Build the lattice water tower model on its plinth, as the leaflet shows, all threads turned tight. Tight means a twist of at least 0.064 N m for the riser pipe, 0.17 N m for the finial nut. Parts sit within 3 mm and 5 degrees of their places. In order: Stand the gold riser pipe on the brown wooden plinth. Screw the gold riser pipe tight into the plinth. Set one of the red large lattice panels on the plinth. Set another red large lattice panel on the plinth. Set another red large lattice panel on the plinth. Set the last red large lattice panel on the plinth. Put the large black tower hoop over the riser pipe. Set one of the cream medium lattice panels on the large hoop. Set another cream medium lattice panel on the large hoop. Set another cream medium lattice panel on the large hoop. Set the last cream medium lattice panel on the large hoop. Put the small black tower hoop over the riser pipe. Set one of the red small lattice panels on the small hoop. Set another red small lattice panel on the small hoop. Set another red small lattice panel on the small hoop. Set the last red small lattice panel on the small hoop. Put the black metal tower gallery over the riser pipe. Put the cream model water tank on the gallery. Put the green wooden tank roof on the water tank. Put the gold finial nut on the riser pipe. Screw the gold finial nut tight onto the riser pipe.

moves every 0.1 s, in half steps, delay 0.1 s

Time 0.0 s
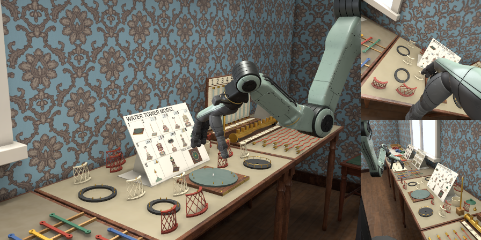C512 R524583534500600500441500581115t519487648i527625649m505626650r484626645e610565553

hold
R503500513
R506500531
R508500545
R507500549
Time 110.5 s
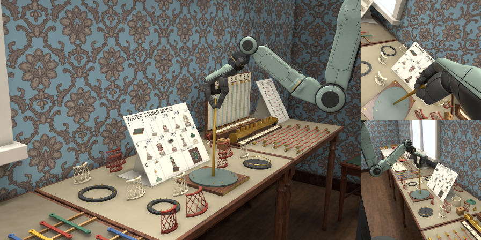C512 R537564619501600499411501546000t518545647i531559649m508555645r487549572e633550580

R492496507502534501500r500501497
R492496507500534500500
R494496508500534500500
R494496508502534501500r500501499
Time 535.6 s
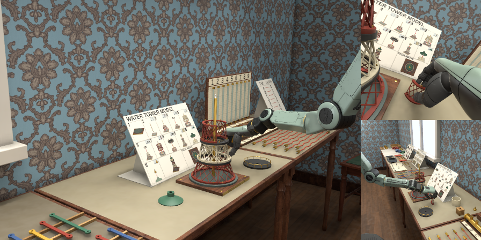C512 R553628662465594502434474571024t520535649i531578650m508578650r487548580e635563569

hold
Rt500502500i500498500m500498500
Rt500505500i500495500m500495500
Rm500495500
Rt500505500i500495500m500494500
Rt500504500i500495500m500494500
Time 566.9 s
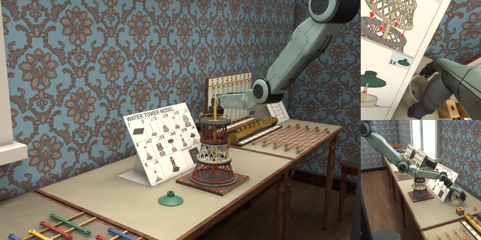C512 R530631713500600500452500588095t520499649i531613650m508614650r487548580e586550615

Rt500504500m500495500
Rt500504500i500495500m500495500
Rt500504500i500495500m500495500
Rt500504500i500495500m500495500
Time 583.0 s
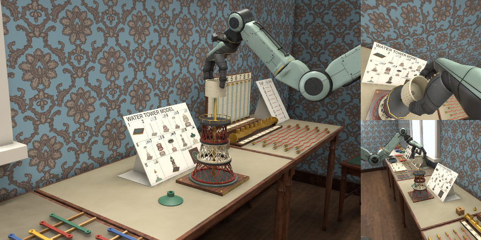C512 R536541619501600502458499591073t521509649i530601650m508601650r487551567e611536554

Rt500521499
hold
hold
R501508498
R500518500500500497500
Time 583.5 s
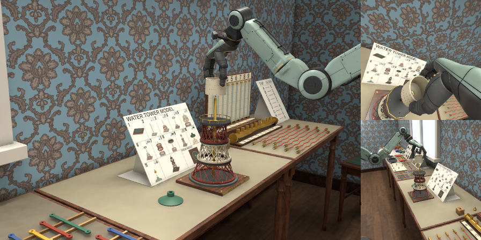C512 R536540619501600502458499591073t521509649i530601650m507601650r487551567e610535555

R500528500
R500532500t499520499
R500538500
R500538500
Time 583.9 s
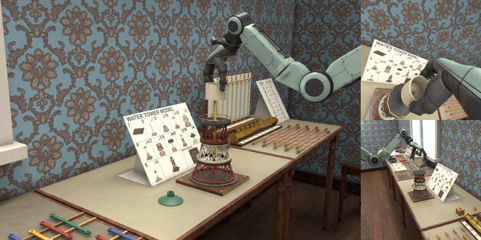C512 R536546619502600501457500591073t521509649i530601650m507601650r487551567e612537554

R501538498
R501538498
R500538500
R500536500
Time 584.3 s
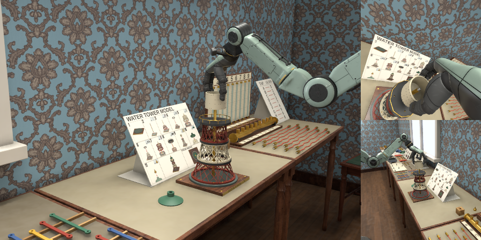C512 R536555619502600501458500591073t520509649i530601650m507601650r487551567e614541552

R503538500
R502536501
R500534500
R501528498
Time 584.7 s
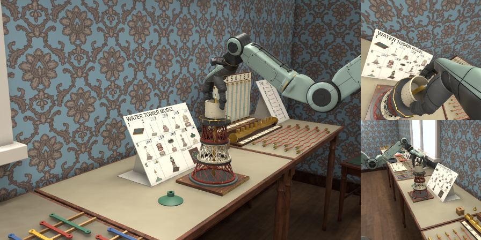C512 R536564619502600501458500591073t520509649i530601650m507601650r487551567e617544550

R501516498
hold
hold
R500508500
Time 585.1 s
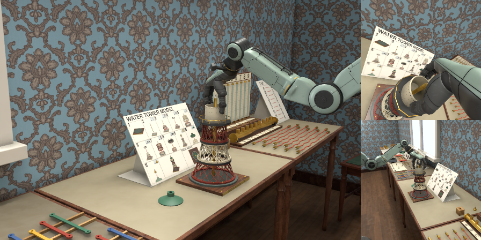C512 R536567619502600501458499591073t520509649i530601650m507601650r487551567e618545550

R500510500
hold
hold
R500498500
R500484500
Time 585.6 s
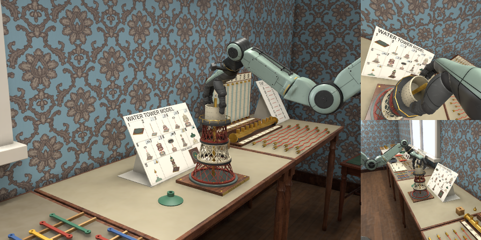C512 R536567619502600502458499591073t519509649i530601650m507601650r487551567e618545550

R500472500
R501462498
R503462500
R500466500
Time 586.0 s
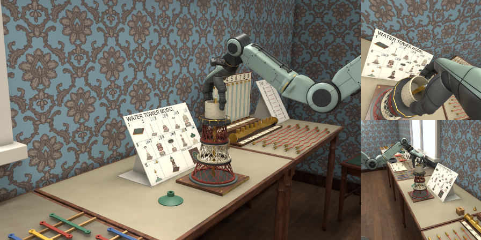C512 R536562619502600501458499591073t519509649i530601650m507601650r487551567e616544550

R500468500
R500466500t500521499i500491500
R500466500
R500466500
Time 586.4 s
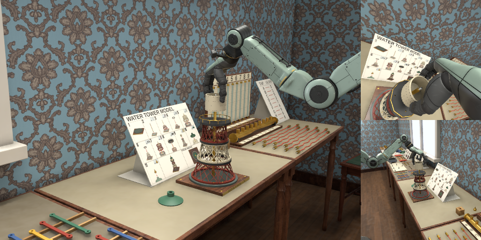C512 R536555619502600501458499591073t519509649i531601650m507601650r487551567e614541552

R500466500
R500468500
R500468500
R501466498
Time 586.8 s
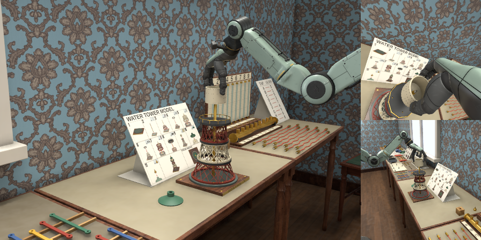C512 R536549619502600502457499591073t519509649i531601650m508602650r487551567e612538553

R501466498
R500472500
R500482500
hold
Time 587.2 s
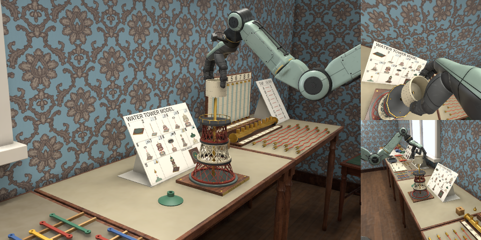C512 R536541619502600501458499591073t519509649i531601650m508602650r487551567e610535555

hold
R498508499
R497520497t502520499m500490498
R498528499
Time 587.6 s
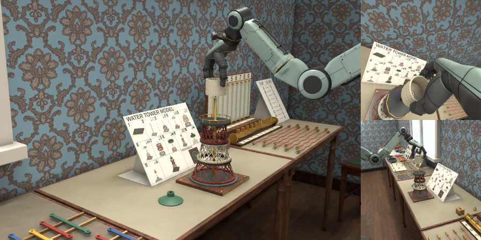C512 R536541619502600501458500591073t519509649i531601650m508602650r487551567e610535555

R500534500
R500536500
R500538500
R500536500
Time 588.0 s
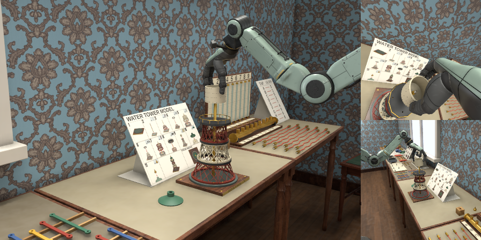C512 R536549619502600501457500591073t520509649i531601650m508601650r487551567e612538553

R500536500
R501536498
R501536498
R500538500
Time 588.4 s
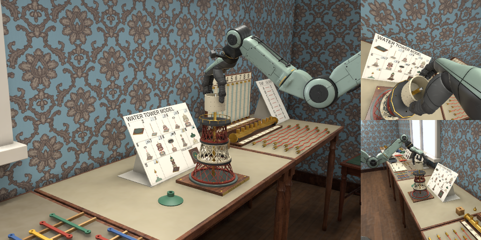C512 R536557619502600501457500591073t520509649i531601650m508601650r487551567e615541551

R500536500
R500532500
R500526500502500501500
R501516498
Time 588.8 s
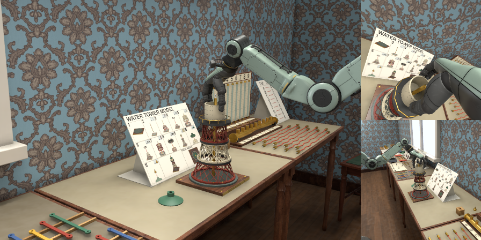C512 R536565619502600501458500591073t520509649i531601650m508601650r487551567e617544550

hold
hold
hold
R498506499
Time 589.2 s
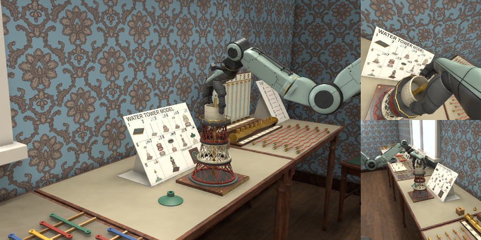C512 R536567619501600502458499591073t520509649i531601650m508601650r487551567e618545549

R498510499
hold
hold
R500496500
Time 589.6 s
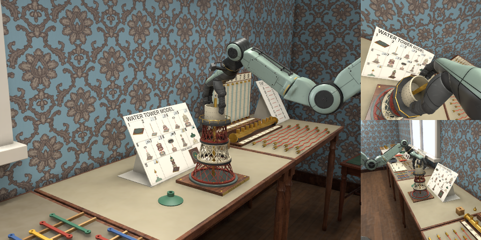C512 R536567619501600502458499591073t520509649i531601650m508601650r487551567e618545549

R500482500
R500470500
R501464498
R501464498
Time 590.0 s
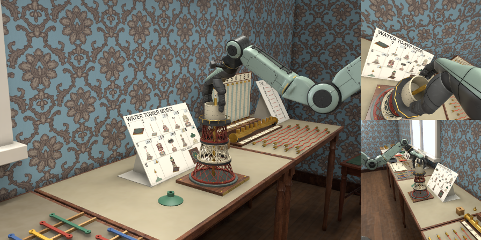C512 R536564619502600502458499591073t520509649i531601650m508601650r487551567e617544550

R500466500
R499466502
R499466502
R501466498
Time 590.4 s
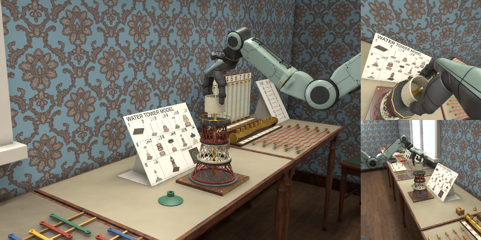C512 R536557619502600502458499591073t520509649i531601650m508601650r487551567e615542551

R501466498
R500466500
R500466500
R500468500
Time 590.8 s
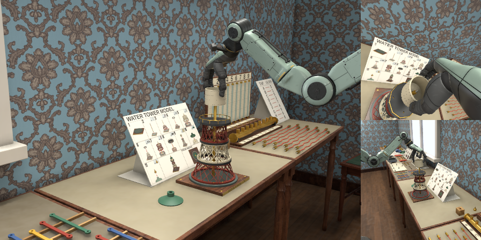C512 R536549619501600502458499591073t520509649i531601650m508601650r487551567e613539553

R500468500
R500466500
R501470498
R500482500
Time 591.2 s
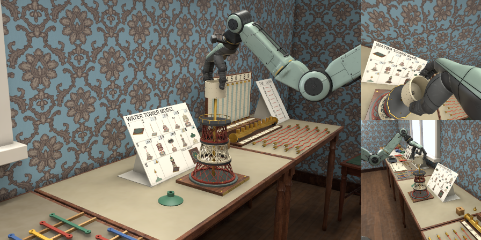C512 R536542619502600502458499591073t520509649i531601650m508601650r487551567e610535554

hold
hold
hold
R503508497499500502500
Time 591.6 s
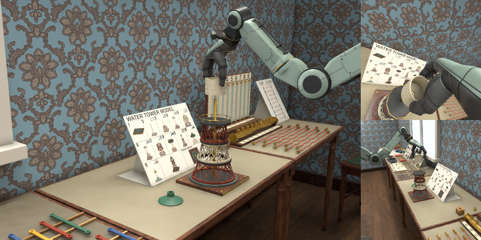C512 R536540619502600502458499591073t520509649i531601650m508601650r487551567e610534555

R505520497
R504528498
R500534500
R500538500
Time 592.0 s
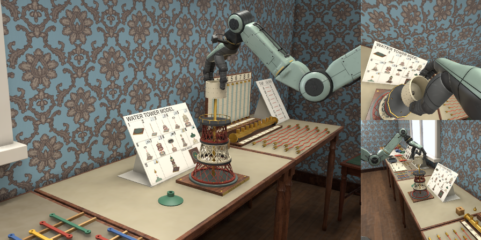C512 R536544619501600501458499591073t520509649i531601650m508601650r487551567e611537554

R501538498
R501536498
R501536498
R501536498
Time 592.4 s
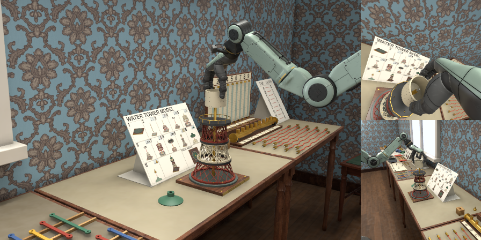C512 R536552619501600501458499591073t520509649i531601650m508601650r487551567e614540552

R501538498
R501538498
R500536500
R501534498
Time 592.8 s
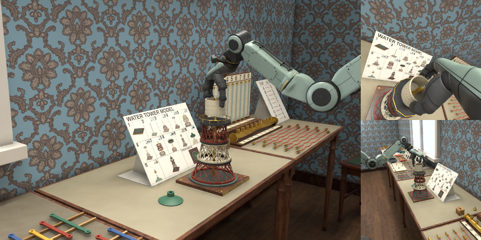C512 R536562619501600501458499591073t520509649i531601650m508602650r487551567e617544550

R501528498t500520498i498490499m501490498
R501516498
hold
hold
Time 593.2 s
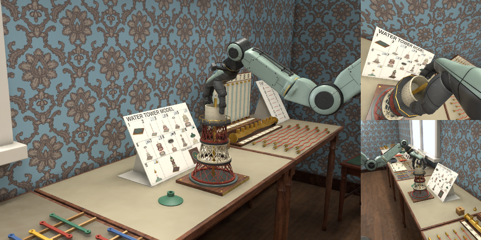C512 R536567619501600502458499591073t520509649i531601650m508602650r487551567e618546549

hold
R500506500
hold
R501508498
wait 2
R501494498
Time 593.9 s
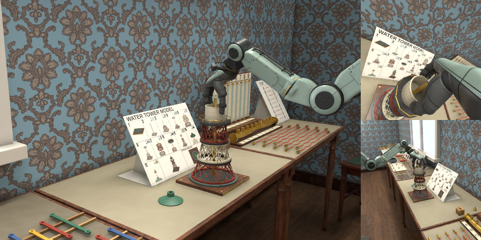C512 R536567619501600502458499591073t520509648i531601650m508602649r487551567e618546549

R501480498
R500468500
R501462498
R501464498
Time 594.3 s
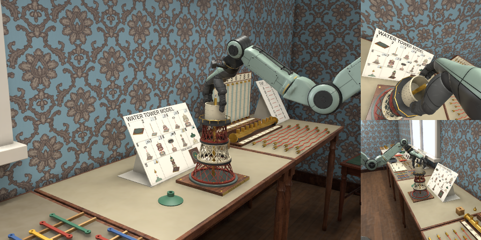C512 R536564619501600501458499591073t520509648i531601650m508602649r487551567e617545550

R500466500
R500466500
R500466500
R501466498
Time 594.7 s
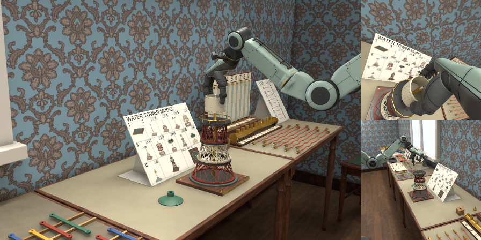C512 R536557619501600502458499591073t520509648i531601650m508602649r487551567e615542551

R501466498
R500466500
R500466500
R501466498
